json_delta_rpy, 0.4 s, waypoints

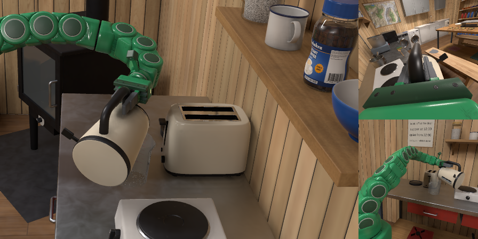R 650 -397 316, -46 -88 -12, -89 46 -1, 28. Camera 530 -1704 968, 19 87 -46, 98 -16 10

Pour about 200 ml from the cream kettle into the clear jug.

{"arm": {"position": {"x": 3.5, "y": 6.1, "z": 5.7}, "rotation": {"roll": -3.0, "pitch": 1.8, "yaw": 0.3}, "grip": 0.00}}
